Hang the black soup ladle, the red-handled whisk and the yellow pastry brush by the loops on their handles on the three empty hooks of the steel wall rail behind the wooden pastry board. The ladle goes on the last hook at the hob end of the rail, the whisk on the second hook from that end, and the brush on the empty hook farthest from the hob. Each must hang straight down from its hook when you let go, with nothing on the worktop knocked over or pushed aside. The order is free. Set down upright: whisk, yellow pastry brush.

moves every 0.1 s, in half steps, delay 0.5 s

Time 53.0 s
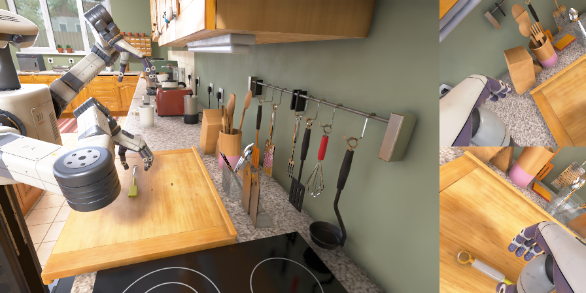C522 R429591431498600504596500528049t515515625i521579625m504579625r487579622l472581609e439555347 L421524479500600500404500472096t515512623i521394624m504394625r487393622l472396602e365503544

hold
hold
hold
hold
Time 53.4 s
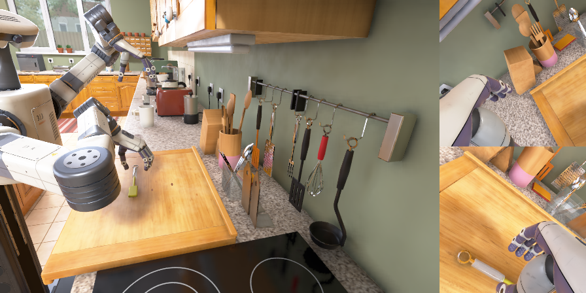C522 R429591431498600504596500528049t515515625i521579625m504579625r487579622l472581609e439555347 L421524479500600500404500472096t515512623i521394624m504394625r487393622l472396602e365503544

hold
R497520499t500505500i500495500m500495500r500495500l500494500e498502496
R495536498e498514494
R494542496t500505500m500495500r500495500l500494500
